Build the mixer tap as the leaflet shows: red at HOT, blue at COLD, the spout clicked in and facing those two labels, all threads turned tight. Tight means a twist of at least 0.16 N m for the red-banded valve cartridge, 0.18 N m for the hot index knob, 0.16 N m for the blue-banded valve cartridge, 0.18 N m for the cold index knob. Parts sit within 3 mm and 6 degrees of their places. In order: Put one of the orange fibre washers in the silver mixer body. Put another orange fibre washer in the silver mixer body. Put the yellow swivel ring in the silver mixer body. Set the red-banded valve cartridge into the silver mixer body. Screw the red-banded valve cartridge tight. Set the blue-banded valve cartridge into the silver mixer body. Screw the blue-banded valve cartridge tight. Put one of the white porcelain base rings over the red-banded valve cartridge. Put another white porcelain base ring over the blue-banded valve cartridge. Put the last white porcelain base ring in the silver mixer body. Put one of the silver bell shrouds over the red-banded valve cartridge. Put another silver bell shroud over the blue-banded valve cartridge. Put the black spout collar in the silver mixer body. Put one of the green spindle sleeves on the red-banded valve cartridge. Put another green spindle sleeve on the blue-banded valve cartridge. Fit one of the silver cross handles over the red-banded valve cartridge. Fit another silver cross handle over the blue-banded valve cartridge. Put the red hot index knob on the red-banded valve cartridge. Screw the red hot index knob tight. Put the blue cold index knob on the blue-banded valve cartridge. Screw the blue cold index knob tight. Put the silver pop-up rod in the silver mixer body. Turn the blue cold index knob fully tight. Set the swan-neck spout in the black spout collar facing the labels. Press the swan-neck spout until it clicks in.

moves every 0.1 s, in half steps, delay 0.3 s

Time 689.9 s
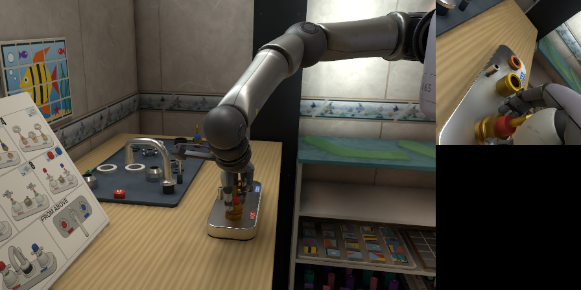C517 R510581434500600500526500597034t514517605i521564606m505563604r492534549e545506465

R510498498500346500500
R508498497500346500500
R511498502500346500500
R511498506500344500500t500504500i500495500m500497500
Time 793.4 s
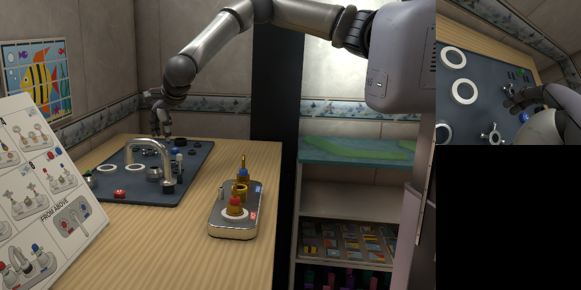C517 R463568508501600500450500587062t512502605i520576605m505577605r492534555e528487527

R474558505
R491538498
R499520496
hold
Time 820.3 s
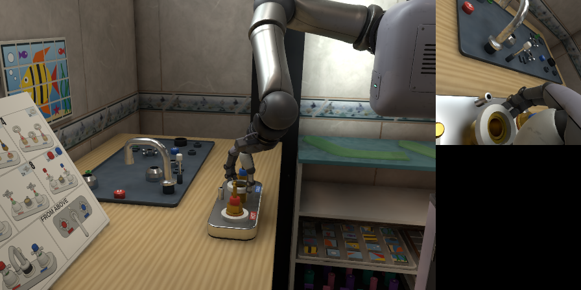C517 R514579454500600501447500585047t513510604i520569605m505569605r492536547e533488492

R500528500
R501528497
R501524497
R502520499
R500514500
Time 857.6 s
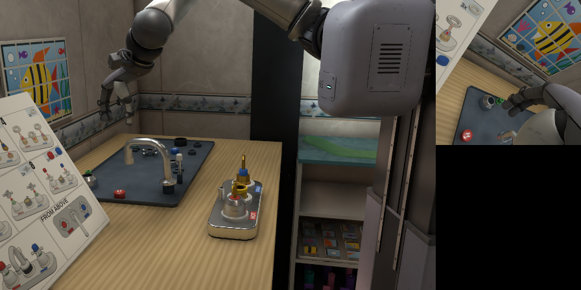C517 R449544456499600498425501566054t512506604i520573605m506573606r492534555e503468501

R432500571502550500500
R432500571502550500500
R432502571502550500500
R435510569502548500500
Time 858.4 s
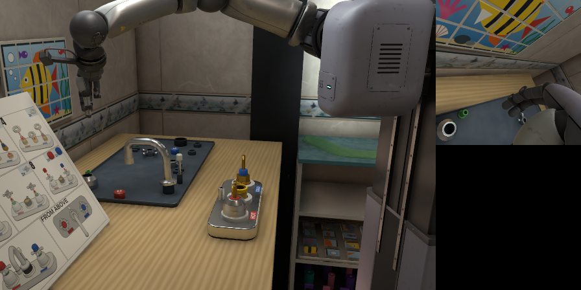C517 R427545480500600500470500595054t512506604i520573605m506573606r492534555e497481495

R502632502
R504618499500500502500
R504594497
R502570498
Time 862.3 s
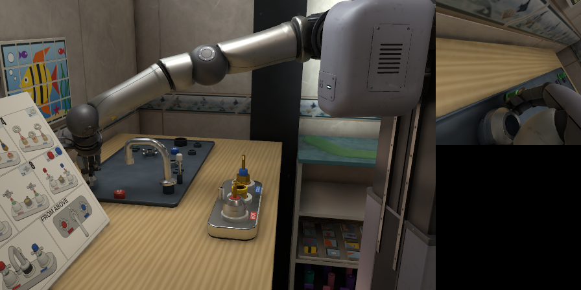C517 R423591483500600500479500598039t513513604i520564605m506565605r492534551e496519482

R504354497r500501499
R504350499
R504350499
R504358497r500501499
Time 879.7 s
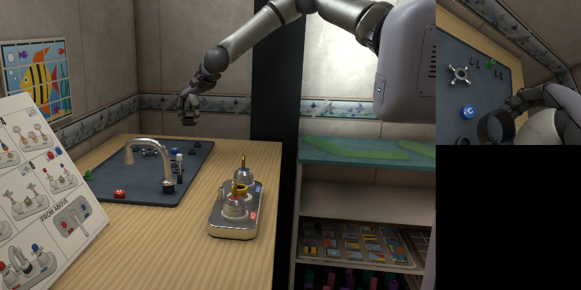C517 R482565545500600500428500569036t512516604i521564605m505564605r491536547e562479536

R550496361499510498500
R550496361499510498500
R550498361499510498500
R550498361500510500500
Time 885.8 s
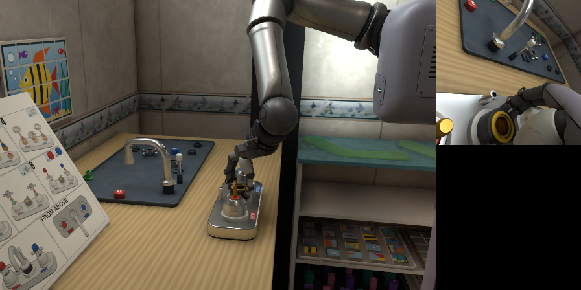C517 R514582454500600500446500584043t513512605i520567605m505567605r491536547e531484485

Rr501499504
Rr500499503
Rr500500502
hold
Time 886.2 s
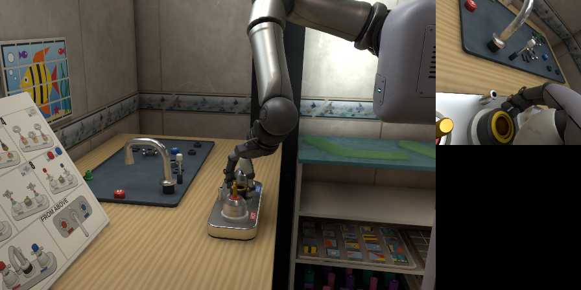C517 R514582454500600500446500584051t513508605i520571605m505571605r491534552e531484485

hold
R502484499
R502458499
R502432499
R502416499
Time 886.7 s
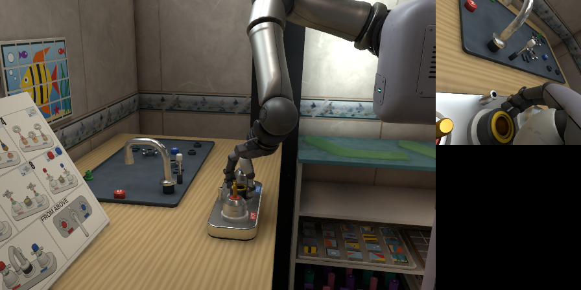C517 R514582454500600500446500584051t513507605i520571605m505571605r492534555e531484485

R502424499
R502450499
hold
R499492498
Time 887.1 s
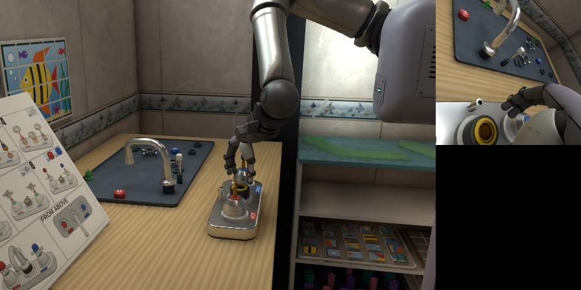C517 R514572454500600500446500584051t513507605i520571605m505571605r492534555e533478487

hold
hold
B501499500
B508496500
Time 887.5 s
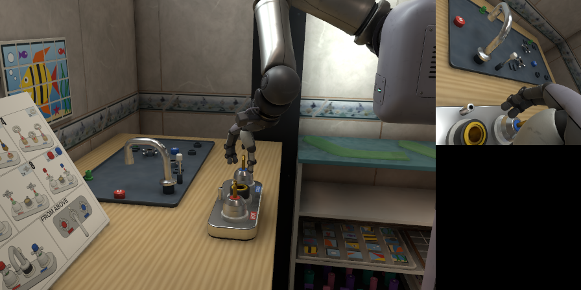C517 R514567454500600500446500584051t513507605i520571605m505571605r492534555e535474489

B522489499
B537482499
B546477499
B548476499
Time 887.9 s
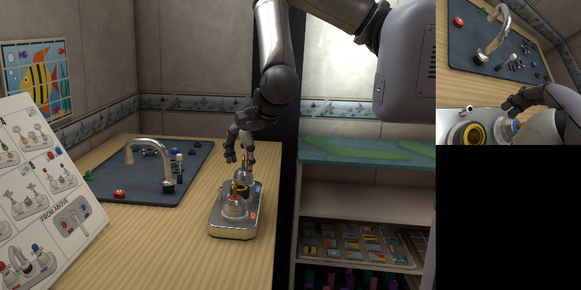C517 R513567455499600500446499584051t513507605i520571605m505571605r492534555e534474490

B543479498
B531485499
B514493499
hold
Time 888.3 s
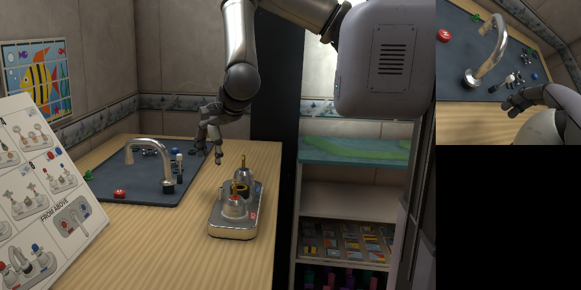C517 R495568468500600500447500585051t513507605i520571605m505571605r492534555e519474501

hold
hold
hold
hold
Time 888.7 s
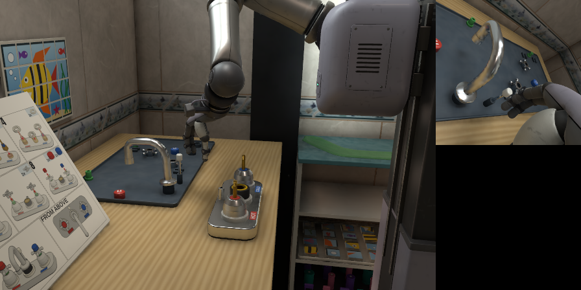C517 R491567472500600500447500585051t513507605i520571605m505571605r492534555e512474507

hold
R504498498
hold
hold
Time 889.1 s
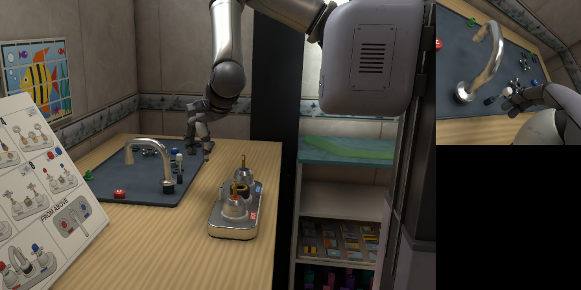C517 R491568472500600500447500585051t513507605i520571605m505571605r492534555e513474507

hold
R488496520500496500500t500503500i500497500m500497500
R474494545500492500500t500512500i500488500m500488500
R455492578500488500500m500488500
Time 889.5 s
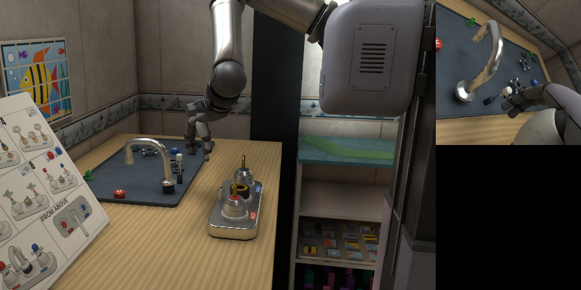C517 R491567472500600500447500585051t513507605i520571605m505571605r492534555e512474507

R442494601500486500500t500511500i500495500m500495500
R434494614500484500500t500504500i500495500m500495500
R429496619500482500500t500503500m500497500
R430496620500480500500t500504499i500496499m500496499
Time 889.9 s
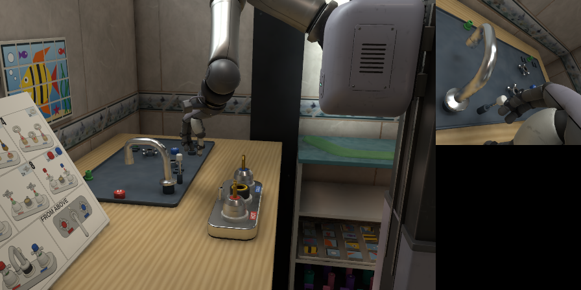C517 R487567479500600500443500582030t513517605i520560606m505560605r492534555e514473512

R430496620501480502500t500501500i500499500m500499500
R430498620501482502500
R430498620501482502500
R428498621501482502500
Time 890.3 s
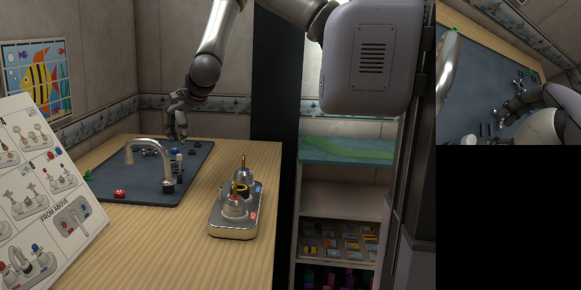C517 R476566498500600500436501577021t513522604i520556605m505556605r492534555e519471525

R430498620500482500500
R430498620500482500500t500501500
R430500620500482500500
R430502620501480502500
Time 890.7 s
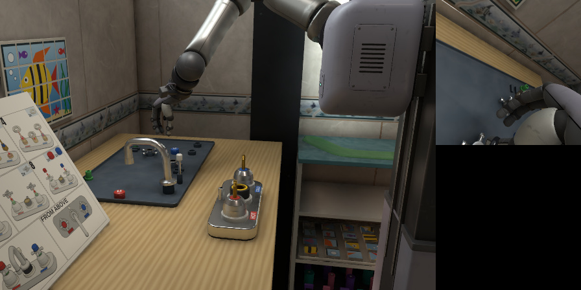C517 R464566517500600500428500570023t513521605i520557606m505557605r492534555e525472536

R429504619503480501500
R429508619503480501500
R429512619501482502500
R431518618501482502500
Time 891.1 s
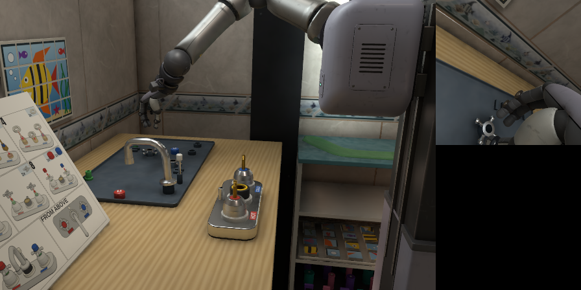C517 R453567536500600499422501562022t513522605i520557606m505557606r492534555e528476542

R434526614501482502500
R441536599501482502500
R453546579501484502500
R471552552
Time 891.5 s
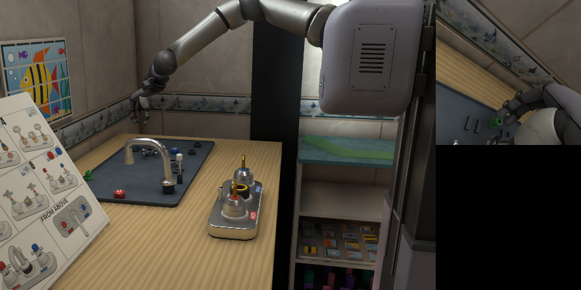C517 R442569555501600499416501554022t513522605i520557606m505557605r492534555e527484545

R485548528
R497534511
hold
hold
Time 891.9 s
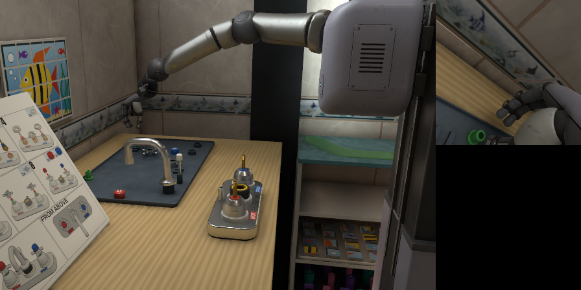C517 R435577568501600499412501547022t513522605i520557606m505557606r492534555e523500545

R501500497
hold
hold
hold
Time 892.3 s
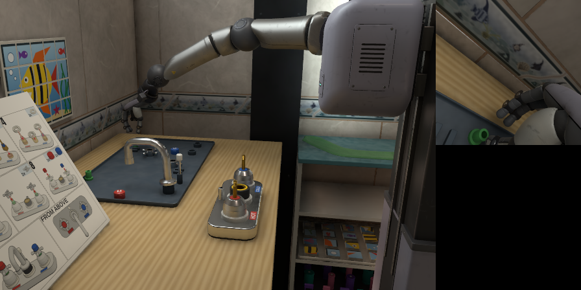C517 R434580569500600500412500547022t513522605i520557606m505557606r492534555e522505543

hold
hold
R503496496
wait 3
R504514498
R504530500
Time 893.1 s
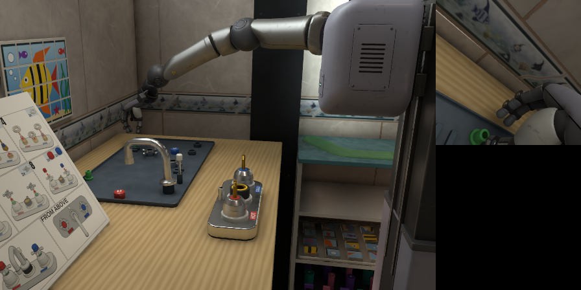C517 R434580568500600500412500547022t513522605i520557606m505557605r492534555e522505543

R504540498
R502538499
R502530499
R501522497
R501514497
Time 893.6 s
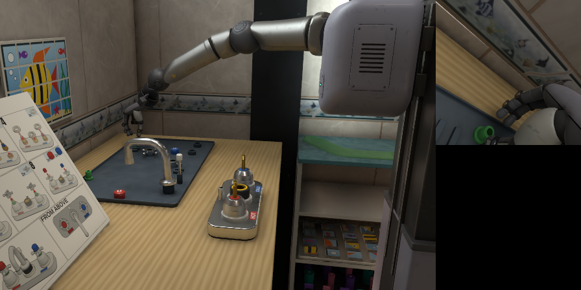C517 R435584568500600500412500547022t513522605i520557606m505557606r492534555e521507543

R501510497t500505500i500495500m500495500
Ri500494500
Rt500506500i500494500m500494500
Rt500505500i500493500m500494500
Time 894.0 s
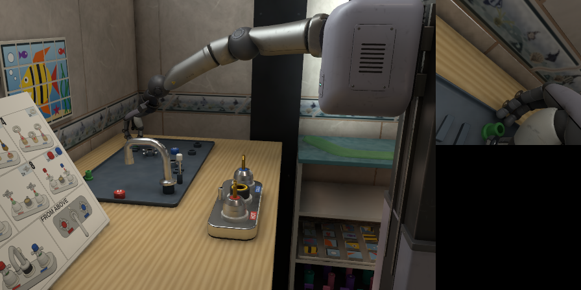C517 R435588568500600500412500547022t513522605i520557606m505557606r492534555e521511541

Rt500505500i500493500m500494500
Rt500500499i500493499m500500499
Rt500507498i499497498m500497498
Rt501514496i498496498m499494497r500500498
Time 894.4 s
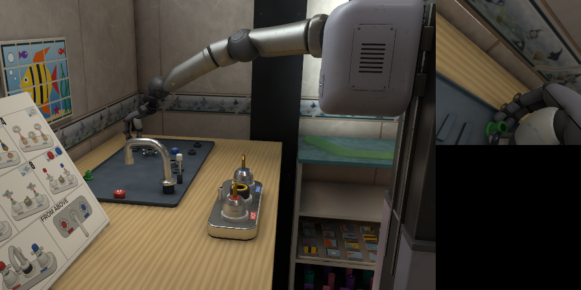C517 R434589569500600500412500547010t513528605i520550606m505551606r492534555e520512541

Rt502516495i498496498m499493497
Rt502514495i498494498r500500497
hold
R503482496500496500500i499493497m500493497r500500498
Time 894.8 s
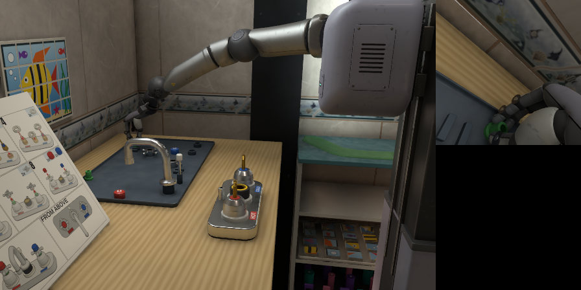C517 R434589569500600500412500547007t512528605i520547606m505549605r492534555e520512541

R504456495500492500500i499492497r500500498
R510424485500482500500t502513495r500500498
R520396469501472502500t502514495r500500498
R532386445500460500500m500492497r500500498
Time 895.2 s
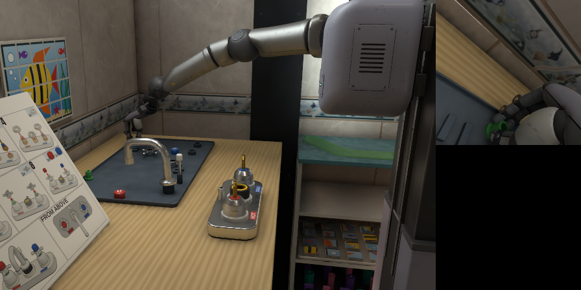C517 R434589568500600500412500547006t513530604i520548606m505549605r492534552e521512541

R547390421500454500500r500501498
R558408399500450500500t502516494i497491496m500491496r500501498
R566426386500450500500t502517494
R571442377500450500500r500501499
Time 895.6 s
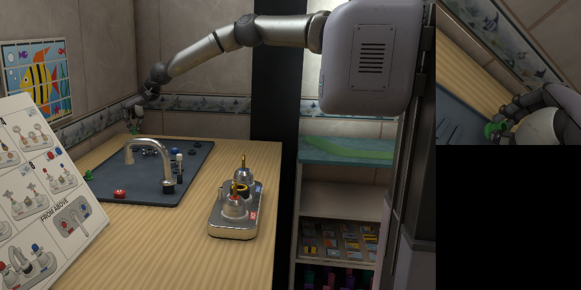C517 R436576565500600500406500535006t513530604i521547606m505549605r492534550e526500548

R574454370499450498500
R575464368499450498500
R577472367499448498500
R577478367500448500500
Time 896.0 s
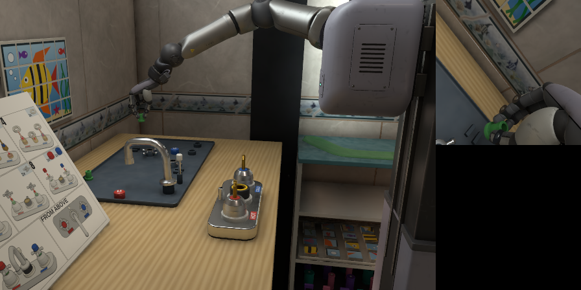C517 R446563549499600500400499509006t512530604i520547605m505549606r492535548e537488555

R577482367500450500500
R577488367500450500500
R575492368499450498500
R575494368499450498500
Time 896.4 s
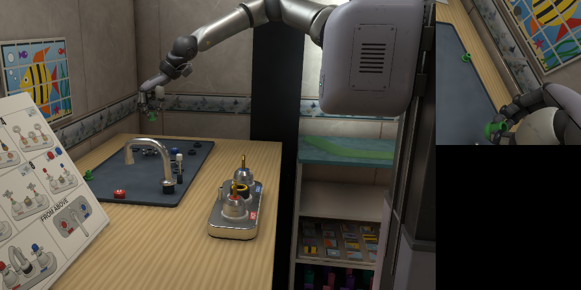C517 R457558529500600500402500482006t512530604i520547605m505549606r492536547e544484558

R575496368499450498500
R577498367500450500500
R577500367500450500500
R577500367500450500500
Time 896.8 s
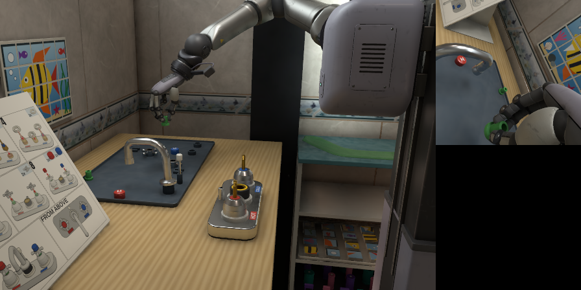C517 R469556508500600500410500456006t512530604i520547605m505549606r492536547e545481558

R577500367499450498500
R577500367499450498500
R575500368499450498500
R575502368500450500500
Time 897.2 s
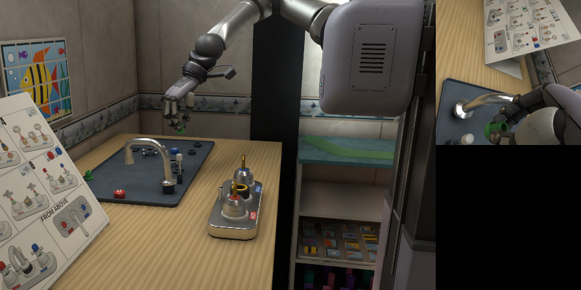C517 R481556488499600500426500433006t512530604i520547605m505549606r492536547e541479554

R575502368500450500500
R577502367500450500500e431498421
R577502367499450498500e433500411
R573502373499452498500
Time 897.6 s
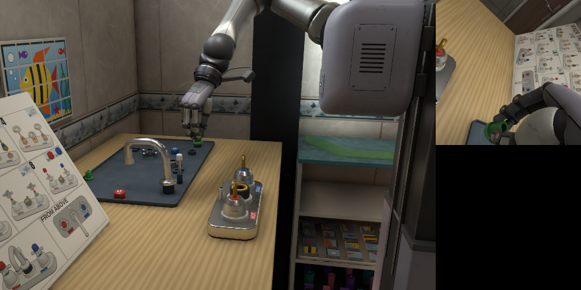C517 R492556467500600501446500416006t512530604i520547605m505549606r492536547e532475546

R566504386497458499500
R553510411498466501500
R536522440498478501500t504517493i499492497
R519524467500488500500
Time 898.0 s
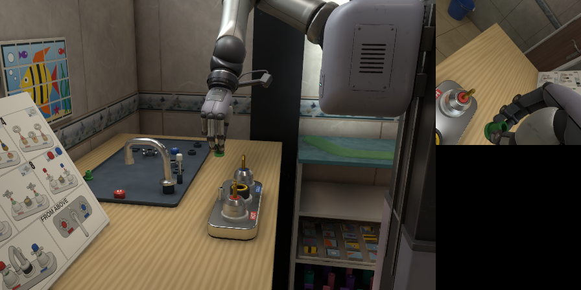C517 R504556447500600501471501404006t512530604i520547605m505549606r492536547e521474532

R509518486
hold
hold
hold
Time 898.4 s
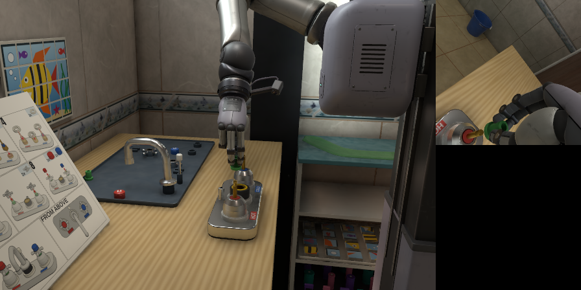C517 R511559435500600500486500401006t513530604i521547605m505549606r492536547e515476521

hold
Rt502516494i497491496m499490495
R500502500
hold
R500502500
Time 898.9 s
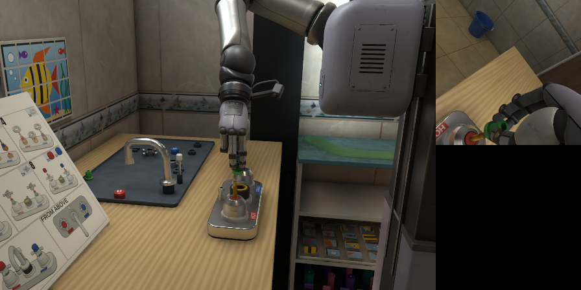C517 R511560435500600500487500401005t514530604i521547605m505549606r492536547e515477521

hold
hold
R498510501496500505500
R496518502490500507500
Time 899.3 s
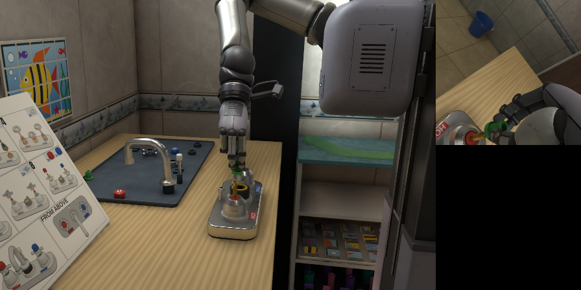C517 R511560435500600500486500401005t514530604i520548605m504548605r492536547e515477521

R496522502490500507500
R498520501
R500514500
R502510499t501516494m500491496
R501508497
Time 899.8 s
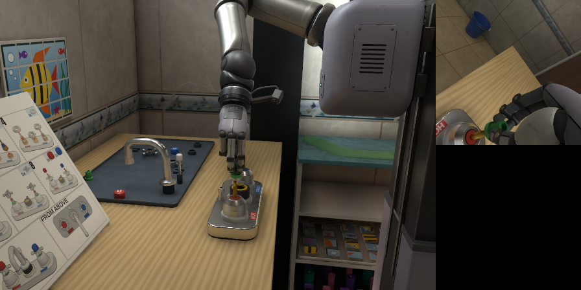C517 R511563435497600497486496401005t514530604i520548605m504548605r492536547e514481523

R502508499
hold
hold
hold
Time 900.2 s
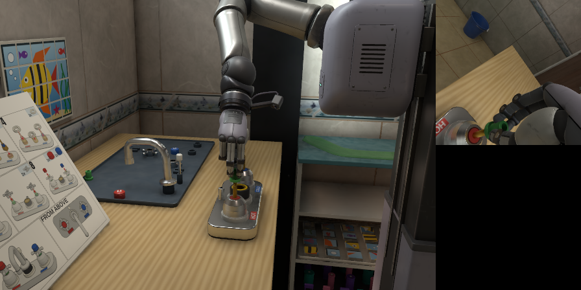C517 R510565435496600496486495401005t513530604i520547605m504548605r492536547e513484524

hold
R501510497
R501522497
R502532499
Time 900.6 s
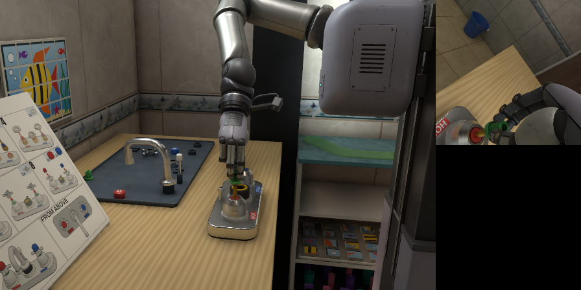C517 R511565435496600496486495401005t513530604i520547605m504548605r492536547e513485524

R502534499
R500530500
R500524500
R500518500
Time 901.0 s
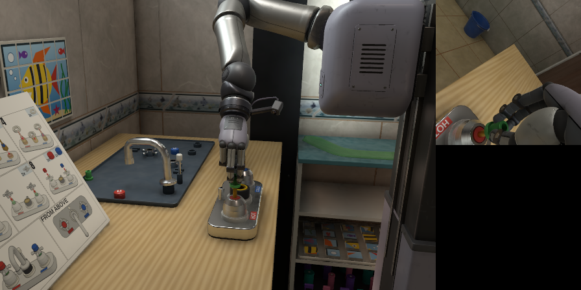C517 R511568435496600496487495401005t513530604i520547605m504548605r492536547e512487524

R500512500
hold
hold
hold
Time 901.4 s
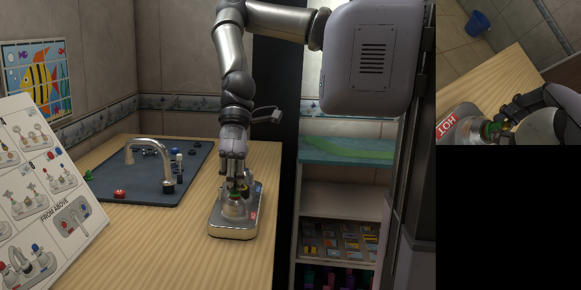C517 R511572435496600496487495401005t513530604i520547605m504548605r492536547e511492524

hold
R502484499
R502466499t500516494m500491495
R502450499
R502446499
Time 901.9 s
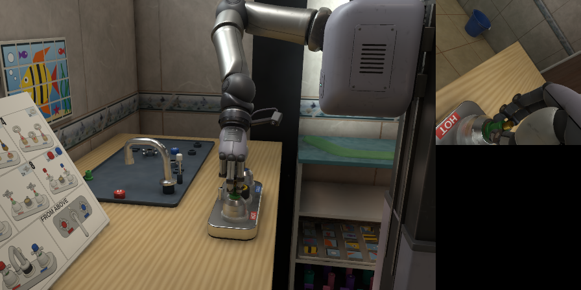C517 R511573435496600496487495401005t513530604i520547605m504548605r492536547e511492524

R502458499
Re507478501
hold
hold
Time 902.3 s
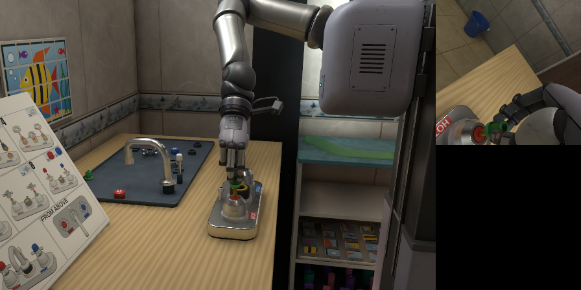C517 R511566435496600496486495401005t512530604i520547605m504549605r492536547e513486524

hold
hold
R501500497501500502500
hold
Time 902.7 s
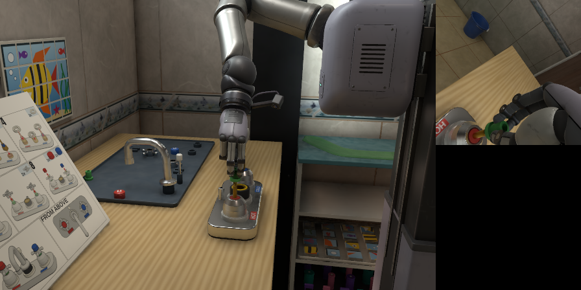C517 R511564435496600496487495401005t511530604i520547605m504549605r492536547e514483524

R503500496t503516494i498491497
R505502497
R504502500
R504502503
R499502503
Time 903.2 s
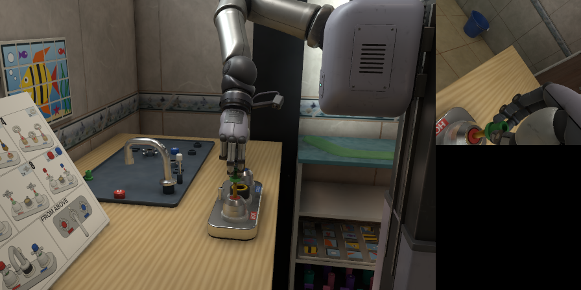C517 R511564435496600496486495401005t512530604i520547605m504549605r492536547e513483524

R497502504
R494502501
hold
R495500496
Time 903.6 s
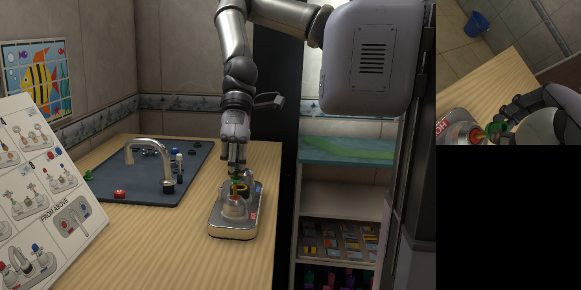C517 R511565435496600496487495401005t512530604i520547605m504549605r492536547e513484524

R497500495
R499500494
R501500493
R503500494
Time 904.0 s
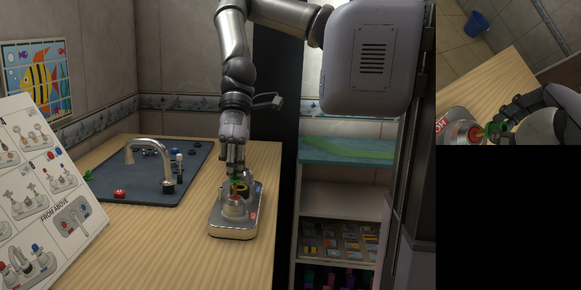C517 R510565435496600496487495401005t512530604i520547605m504549605r492536547e513483524

R507500496
R506500499
R505500502
R501502502
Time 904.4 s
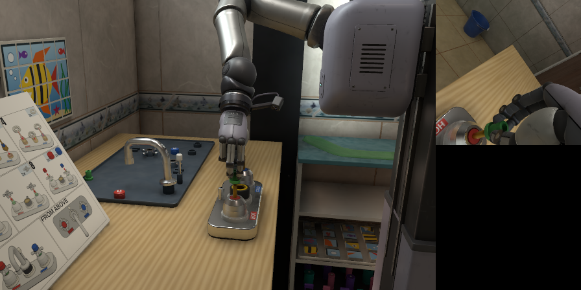C517 R510565435496600496486496401005t512530604i520547605m504548605r492536547e513483523

R498504501
hold
hold
hold
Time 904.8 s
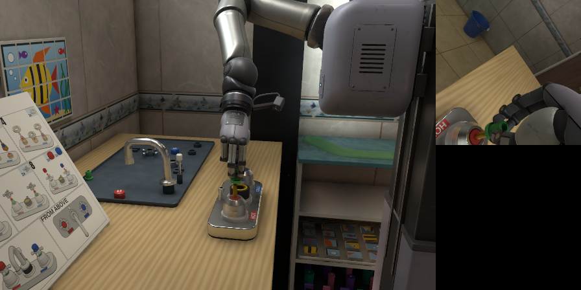C517 R511565435496600496487495401005t512530604i520547605m504549605r492536547e513484524

hold
R502510499i497490496
R502522499
R502532499
R500534500
